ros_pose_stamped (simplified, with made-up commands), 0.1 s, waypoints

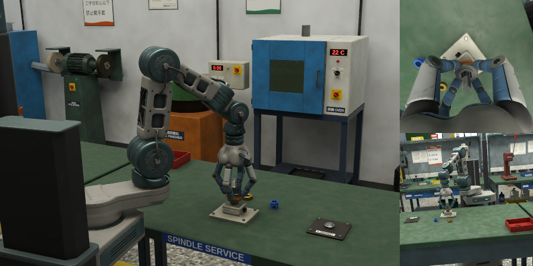R 381 -307 88, 0 0 -100, 5 100 0, 44, tips 0 -32 157, 32 0 157, 0 31 157, -31 0 157. Base. Camera -1013 -762 678, 89 37 -26, 37 -93 -2
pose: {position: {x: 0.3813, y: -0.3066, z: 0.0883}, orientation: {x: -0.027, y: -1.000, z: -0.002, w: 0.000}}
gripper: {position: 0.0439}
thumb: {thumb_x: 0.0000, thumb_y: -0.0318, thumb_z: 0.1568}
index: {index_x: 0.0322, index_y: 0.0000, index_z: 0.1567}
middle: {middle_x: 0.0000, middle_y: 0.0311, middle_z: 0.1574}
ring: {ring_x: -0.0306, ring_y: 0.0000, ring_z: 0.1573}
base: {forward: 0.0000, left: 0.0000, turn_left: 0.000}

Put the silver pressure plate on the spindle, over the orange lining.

pose: {position: {x: 0.3811, y: -0.3068, z: 0.0889}, orientation: {x: -0.035, y: -0.999, z: -0.002, w: 0.000}}
gripper: {position: 0.0490}
thumb: {thumb_x: 0.0000, thumb_y: -0.0351, thumb_z: 0.1568}
index: {index_x: 0.0357, index_y: 0.0000, index_z: 0.1568}
middle: {middle_x: 0.0000, middle_y: 0.0346, middle_z: 0.1575}
ring: {ring_x: -0.0341, ring_y: 0.0000, ring_z: 0.1574}
